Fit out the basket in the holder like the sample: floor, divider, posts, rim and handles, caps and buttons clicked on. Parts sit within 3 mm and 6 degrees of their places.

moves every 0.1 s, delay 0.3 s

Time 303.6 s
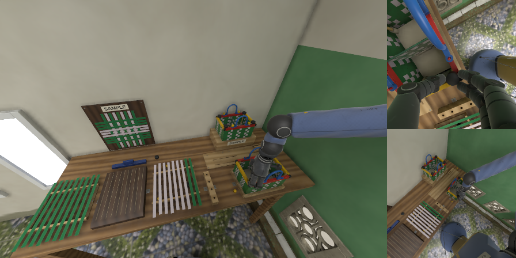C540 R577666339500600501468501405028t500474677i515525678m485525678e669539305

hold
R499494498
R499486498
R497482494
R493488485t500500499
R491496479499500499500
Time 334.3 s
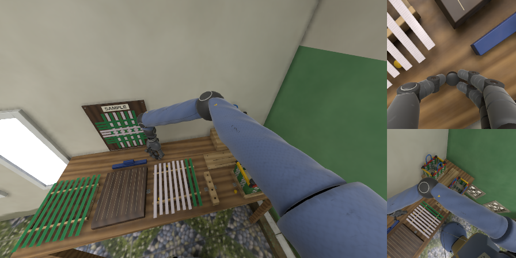C540 R428703407500600500412500548024t500476677i515523678m485523678e515568363

Rt500511496
Rm500492498
Ri500492498
R500496499t500510497
R500492499m500491497
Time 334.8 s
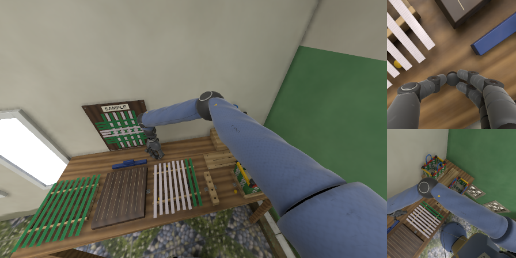C540 R428703407500600500412500548022t500478676i515522678m485522678e515568363

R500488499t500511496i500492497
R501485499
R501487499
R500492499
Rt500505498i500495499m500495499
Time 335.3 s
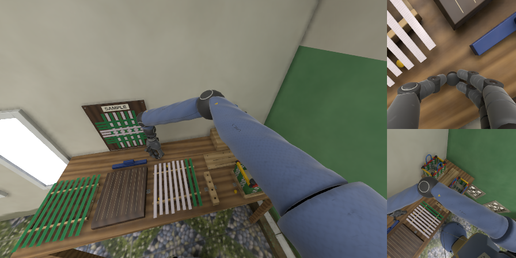C540 R428700407500600500412500548022t500478676i515521678m485522678e515566363

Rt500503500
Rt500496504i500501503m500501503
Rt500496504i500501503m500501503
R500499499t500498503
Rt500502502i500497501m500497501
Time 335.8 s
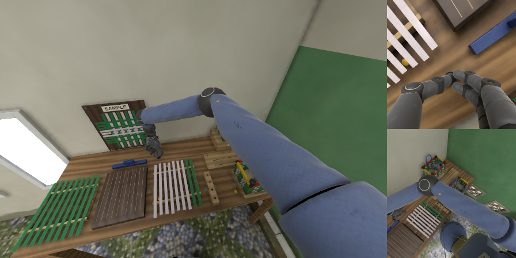C540 R428697407500600500412500548001t500489672i515513675m485512675e516564364

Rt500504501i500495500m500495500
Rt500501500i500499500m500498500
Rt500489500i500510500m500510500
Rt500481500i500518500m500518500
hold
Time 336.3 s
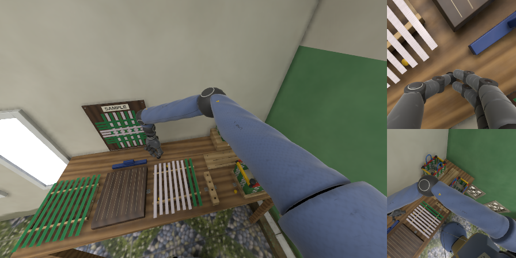C540 R428697407500600500412500548000t500488677i515511678m485511678e516564363

hold
hold
Ri500501500
hold
hold
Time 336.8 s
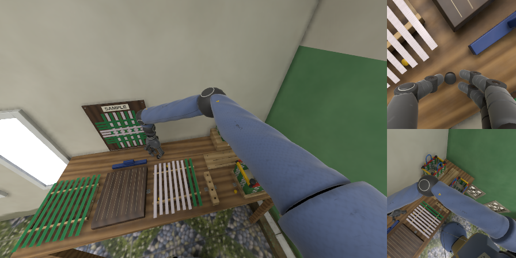C540 R428697407500600500412500548034t500471677i515527678m485527678e516564363

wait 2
R502499500
R503501501
R504502501
R503501500
R503501501
R503501501
R502502500
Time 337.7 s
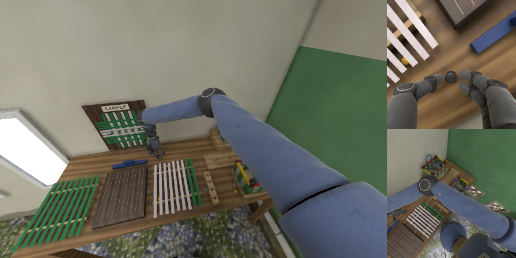C540 R429698408500600500412500548036t500470677i515529678m485528678e517565364

R501502499
R500503499
R500503500
R500503499
R500503499
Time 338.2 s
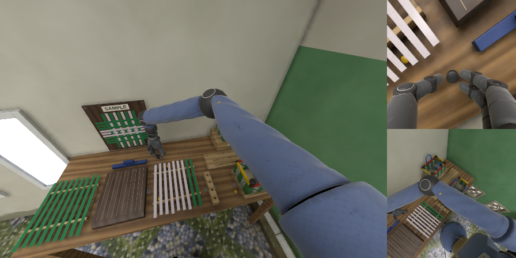C540 R430699408500600500412500548036t500470677i515529678m485528678e517566364

R500503499
R500502499
R500501498
R500501498
R500501499
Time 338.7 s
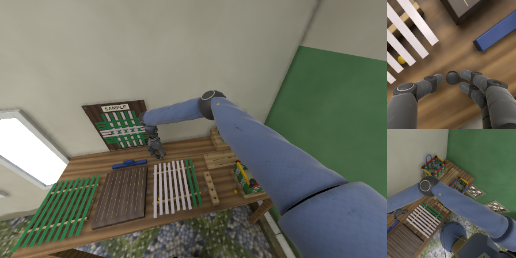C540 R430702409500600500412500548036t500470677i515529678m485528678e517568363

R500501499
R500501499
R500499499
hold
hold
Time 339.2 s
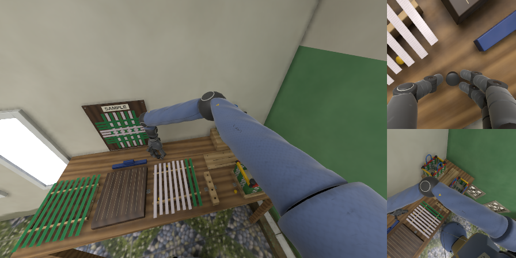C540 R430703409500600500412500548036t500470677i515529678m485529678e517568363

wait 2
Rt500501500
Rt500504500i500496500m500497500
Rt500506500i500495500m500495500
Ri500495500
Rt500506500i500495500m500495500
Rt500506500i500495500m500495500
Rt500506500i500495500m500495500
Rt500503499i500498499m500498499
Rt500507497i500495498m500495498
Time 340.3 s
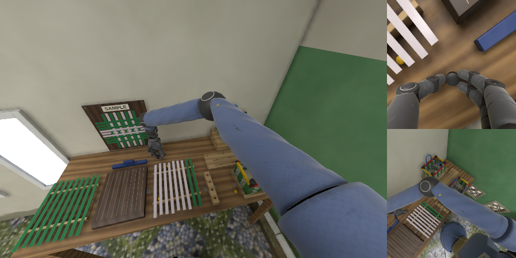C540 R430703409500600500412500548025t500476677i515523678m485523678e517568363

Rt500511495i500492497m500492497
Rt500513495i500491497m500491497
Ri500490497m500490497
hold
hold
hold
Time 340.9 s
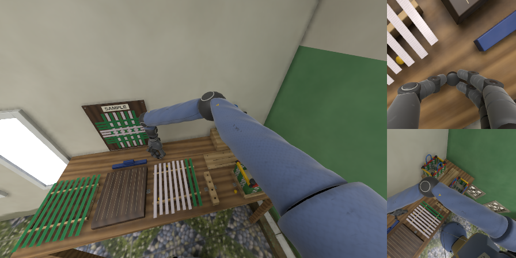C540 R430703408500600500412500548021t500478676i515522678m485522678e517568363

R500495499
R500490499
R500486499
R500485499
R500489499
hold
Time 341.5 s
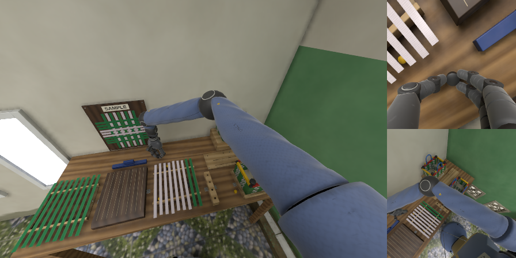C540 R430700408500600500412500548021t500478676i515521678m485522678e518567364

hold
hold
R508491497
R518483494500501500500
R533480490
R543483486500501500500e546484510
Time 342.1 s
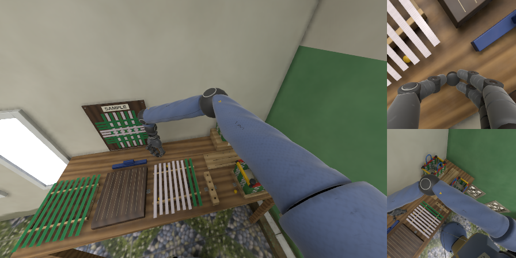C540 R430697408500600500412500548021t500478676i515521678m485522678e518565364

R552485485500502499500
R553486484499502499500
R553487484499502500500
R553487484499502500500e555488501
R552488484e551485499
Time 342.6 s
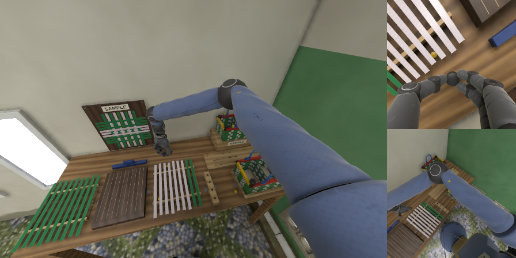C540 R450689402500600501413499550021t500478676i515521678m485522678e545556369

R551487483499502499500e550486497
R551486484e550488494
R552489483499502499500e551491492
R553487484499502499500e552489490
R552485485499502499500e551487488
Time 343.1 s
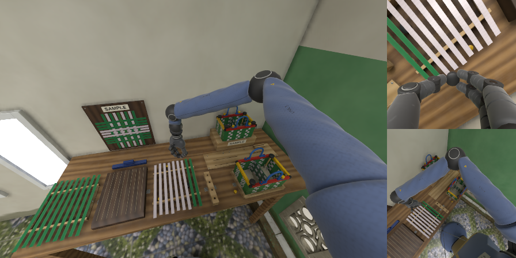C540 R474684395499600501415499553021t500478676i515521678m485522678e568550368

R551487484498502499500e550490486
R551487484499502499500e550493484
R551486484499502499500e549490482
R551487484499502499500e547490480
R552487484499502499500e548491477
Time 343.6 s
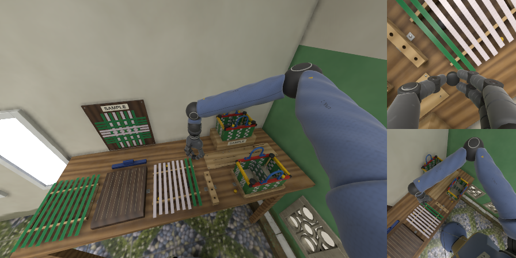C540 R504675386500600500417500556021t500478676i515521678m485522678e600541360

R552487484499502499500e550491474
R551487484499502500500e548493472
R551486484499503500500e548492469
R551487484e547493467
R551487484500502499500e545494465
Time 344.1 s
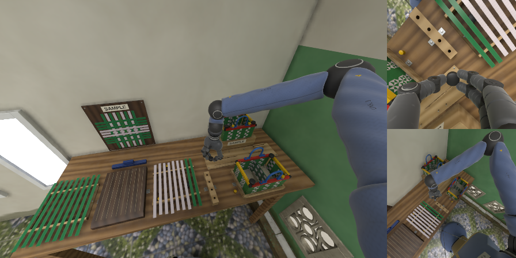C540 R532670377500600500419500559021t500478676i515521678m485522678e626536347

R551486484500502499500e544496463
R551486484499502499500e544496460
R552486485499502499500e542496458
R551487484500502499500e539499457
R551487484500502499500e539499454
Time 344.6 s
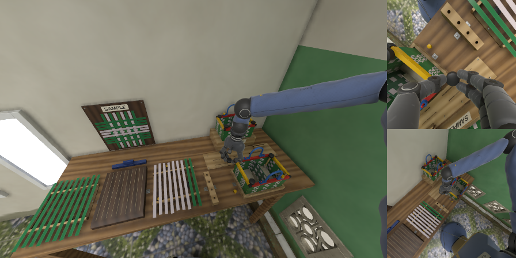C540 R556664370500600500421500562021t500478676i515521678m485522678e645533332

R551487484499502499500e537500453
R551487484499502499500e534503452
R551486485500502499500e532503450
R551487484500502499500
R550486484500502499500
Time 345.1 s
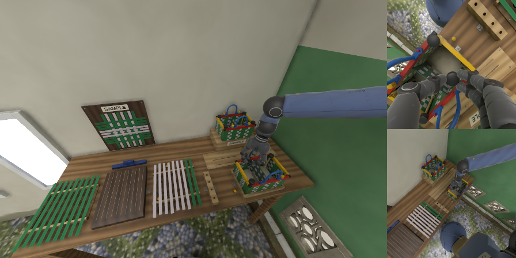C540 R586657361500600499424500565021t500478676i515521678m485522678e670532303

R551488484499502499500
R551492484499502499500e521513453
R548500486e517514458
R543509487500502499500e514517463
R531519490e508515477
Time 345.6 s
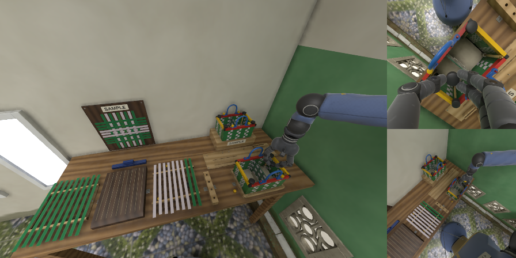C540 R610652354500600499426500567021t500478676i515521678m485522678e681536281

R519524494
R508522497
R501516498
R499508499
hold
